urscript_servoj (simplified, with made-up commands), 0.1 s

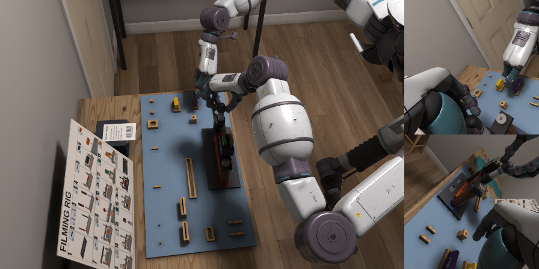R joints 127 71 -108 112 111 -38 -66, 694 -278 107, 39 2 -92, 7 100 5, 60, tips 22 1 153, 22 109 154, 8 54 93. L joints 107 33 -68 123 57 -84 53, 644 -57 232, 4 -4 -100, -86 51 -6, 21, tips 22 -36 153, 35 -77 155, 8 -77 155. Torso joints 405. Base. Camera 828 760 1167, -9 -60 -79, -99 13 1
right: servoj([2.2170, 1.2404, -1.8816, 1.9502, 1.9380, -0.6597, -1.1475])
right: rq_move(126)
right: set_thumb([0.022, 0.001, 0.153])
right: set_index([0.022, 0.109, 0.154])
right: set_middle([0.008, 0.054, 0.093])
left: servoj([1.8736, 0.5792, -1.1878, 2.1382, 0.9917, -1.4641, 0.9233])
left: rq_move(211)
left: set_thumb([0.022, -0.036, 0.153])
left: set_index([0.035, -0.077, 0.155])
left: set_middle([0.008, -0.077, 0.155])
set_torso([0.405])
set_base([0.000, 0.000, 0.0000])

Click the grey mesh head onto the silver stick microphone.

right: servoj([2.1904, 1.2345, -1.9069, 1.9743, 1.8256, -0.5717, -1.1910])
right: rq_move(144)
right: set_thumb([0.022, 0.008, 0.153])
right: set_index([0.022, 0.104, 0.154])
left: servoj([1.8783, 0.5779, -1.1838, 2.1388, 0.9965, -1.4685, 0.9238])
left: rq_move(204)
left: set_thumb([0.022, -0.034, 0.153])
left: set_index([0.034, -0.080, 0.155])
left: set_middle([0.008, -0.080, 0.155])
set_base([0.000, 0.000, 0.0001])
